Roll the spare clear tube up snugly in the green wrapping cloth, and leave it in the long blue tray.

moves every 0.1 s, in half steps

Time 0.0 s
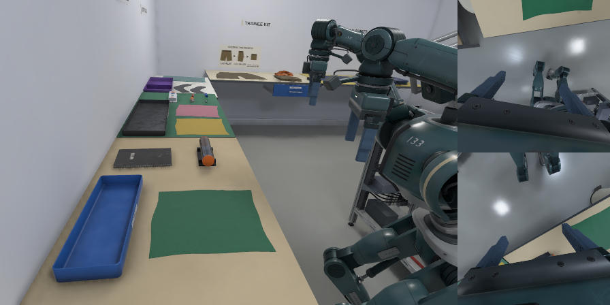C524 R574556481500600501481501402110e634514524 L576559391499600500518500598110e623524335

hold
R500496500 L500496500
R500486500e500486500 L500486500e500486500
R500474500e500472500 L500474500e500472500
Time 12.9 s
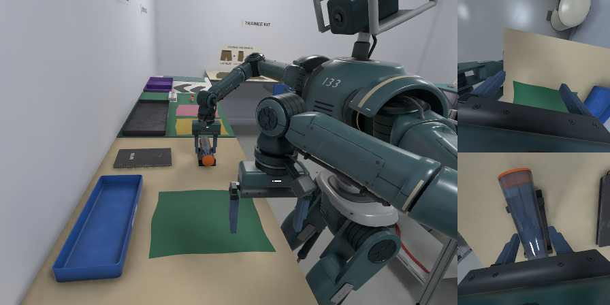C524 R484621504500600500401500483058e531537556 L524586350500600500401500486110e579544300

R500500500500500500496
R500500500500500500496
R500500500500500500496
R500500500500500500496
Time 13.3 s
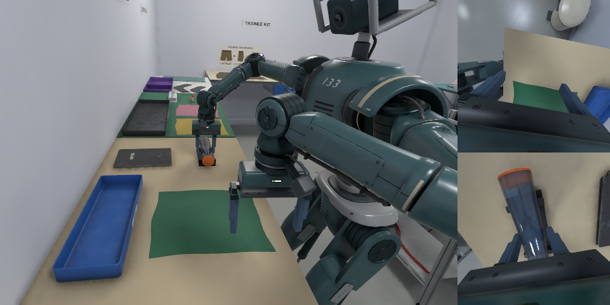C524 R484621504500600500401500483050e531537556 L524586350500600500401500486110e579544300

R500500500500500500496
R500500500500500500496
R500500500500500500496
R498500500500500500496
hold
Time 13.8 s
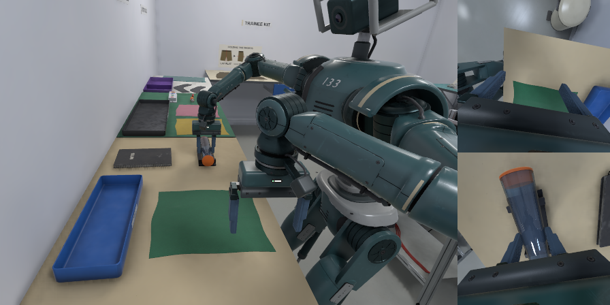C524 R484621504500600500401500483045e531537556 L524586350500600500401500486110e579544300

R498500500500500500496
hold
R498500500500500500505
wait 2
R498484500 L500500500500500500460
R498464498 L500500500500500500460
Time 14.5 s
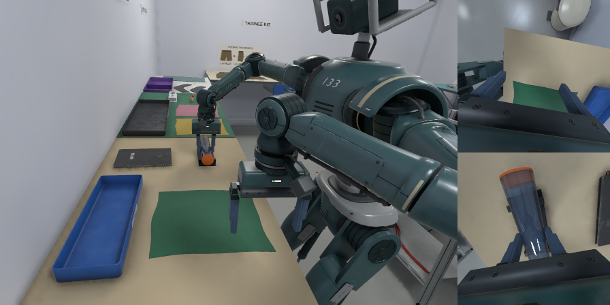C524 R484618505500600500401500483045e531537556 L524586350500600500401500486104e579544300

R502440482 L500500500500500500460
R507430462 L500500500500500500460
R509448434500500500500 L500500500500500500460
R512478408e447476459 L500500500500500500460
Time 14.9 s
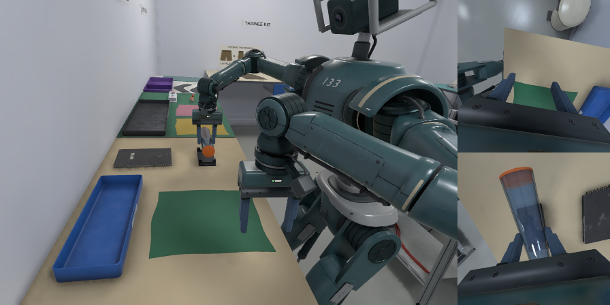C524 R485607494500600500401500483045e529533555 L524586350500600500401500486068e579544300

R514496396e433476443 L500500500500500500462
R516498394500502500500
R516498394
R516500394
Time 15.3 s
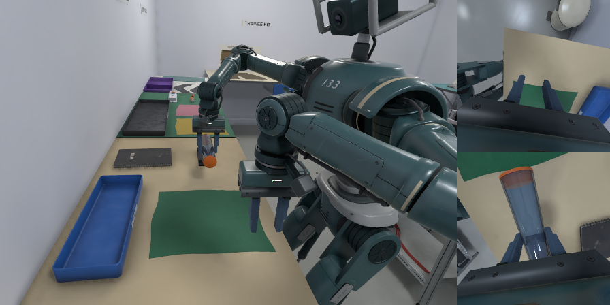C524 R489607472500600500401500484045e515529542 L524586350500600500401500486035e579545300

R514500394
R514498394e446490411
R514500394500502502500e452488409
R514498394
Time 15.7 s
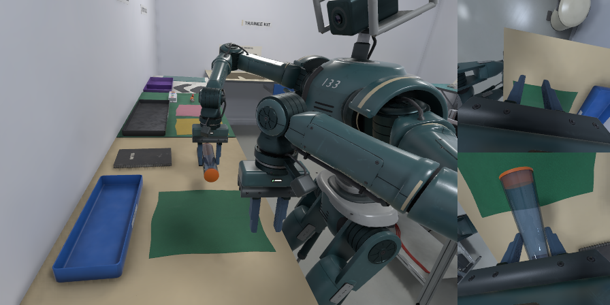C524 R492607450500600500401500485045e503528523 L524586350500600500401500486035e579545300

R516500394
R514500394498500500500
R514500396
R514498396498502500500
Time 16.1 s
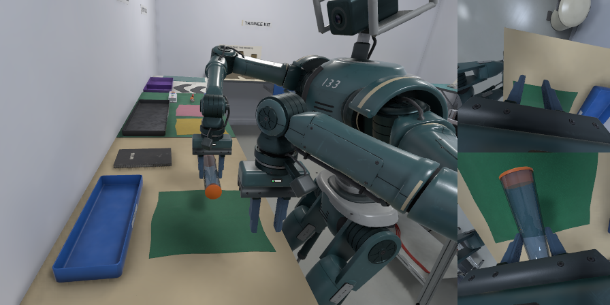C524 R495607428500600500401500485045e497529502 L524586350500600500401500486035e579545300

R516504398
R514514404e498512406
R509534430e501520426
R505552460
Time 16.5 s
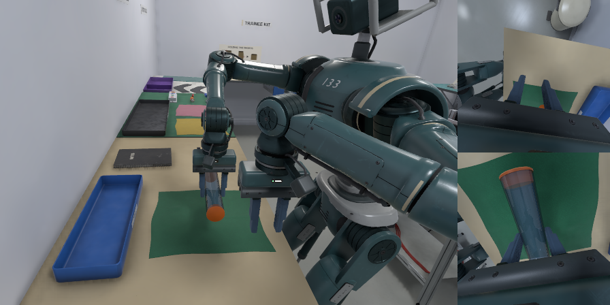C524 R498612410500600500401500486045e496532483 L524586350500600500401500486035e579544300

R500554484
R500542496
R500524500
hold
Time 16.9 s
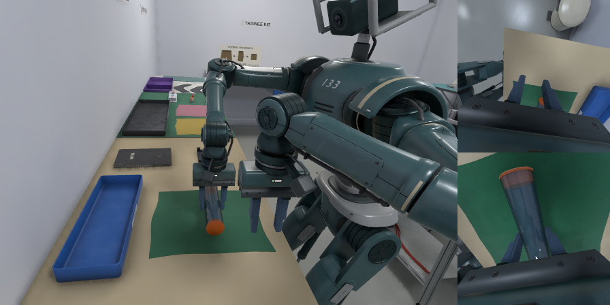C524 R498619409500600499401500486045e496537480 L524586350500600500401500486035e579545300

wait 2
R500500502
R502506502502502500500
R502510502
R500512502
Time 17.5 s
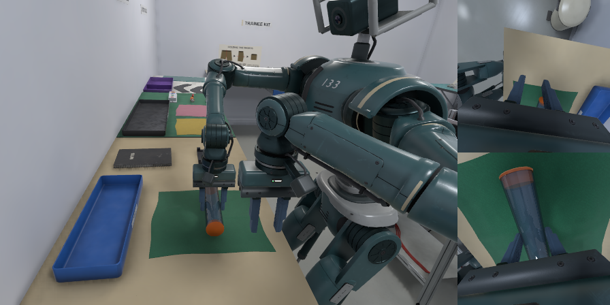C524 R498620409500600500401500487045e496538479 L524586350500600500401500486035e579545300

R500512500
R500512500
R500510500
R500510500
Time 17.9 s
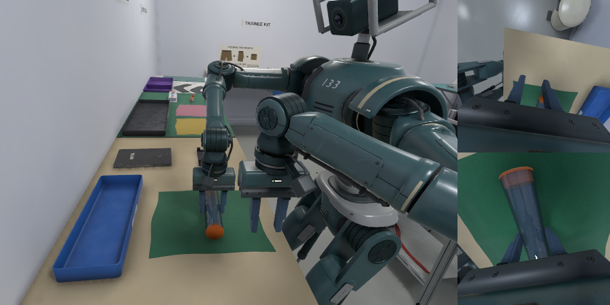C524 R498623409500600500401500487045e496539479 L524586350500600500401500486035e579545300

R500510500
R500510500
R500500500500500500515
hold
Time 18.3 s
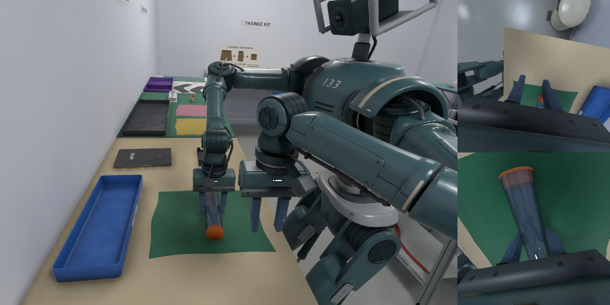C524 R498624409500600500401500487050e496540479 L524586350500600500401500486035e579545300

hold
hold
hold
hold
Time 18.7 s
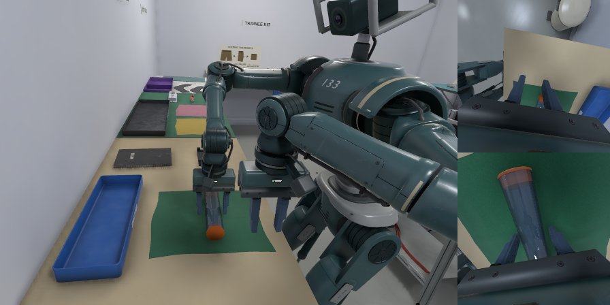C524 R498624409500600500401500487060e496540479 L524586350500600500401500486035e579545300

R500484500 L500502502500494500500
R502466502500500500474 L502504506500486500500
R508444508 L502506510500476500500
R518434520 L502508514500468500500
